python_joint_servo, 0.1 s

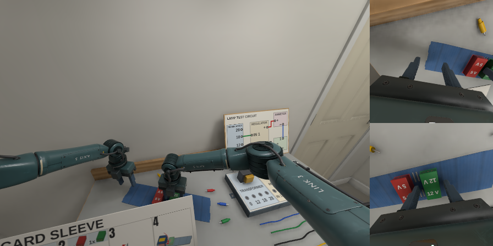R joints 78 9 -105 78 -99 71 -91, 462 1 34, 1 0 -100, -31 -95 0, 60. L joints 85 35 -109 73 -84 67 -161, 539 219 64, -2 -6 -100, -30 -95 7, 56. Torso joints 487. Base. Camera 120 -10 594, 88 -10 -47, -11 -99 0
right.servo_j([1.362, 0.165, -1.836, 1.358, -1.728, 1.234, -1.582])
right.gripper.move(0.060)
left.servo_j([1.484, 0.609, -1.898, 1.278, -1.460, 1.170, -2.804])
left.gripper.move(0.056)
torso.move(0.487)
base.move(0.000, 0.000, 0.000)

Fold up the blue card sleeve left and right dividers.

right.servo_j([1.384, 0.270, -1.833, 1.482, -1.732, 1.231, -1.560])
right.gripper.move(0.057)
left.servo_j([1.484, 0.607, -1.898, 1.278, -1.460, 1.171, -2.803])
